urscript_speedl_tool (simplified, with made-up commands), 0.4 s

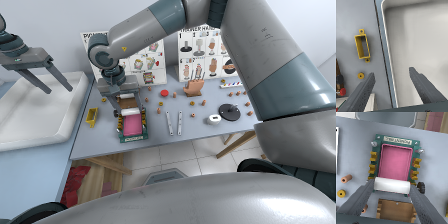R -174 415 307, 0 100 0, -99 0 -17, 81. L -488 352 371, 0 100 1, -99 0 -17, 80. Camera 500, 0 82 57, 100 0 0

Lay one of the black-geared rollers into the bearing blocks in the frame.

right: speedl(in_tool([-0.002, -0.001, 0.026, 0.00, 0.00, 0.00]), a=5)
right: rq_move(113)
left: speedl(in_tool([0.000, 0.000, 0.000, 0.00, 0.00, 0.00]), a=5)
left: rq_move(96)
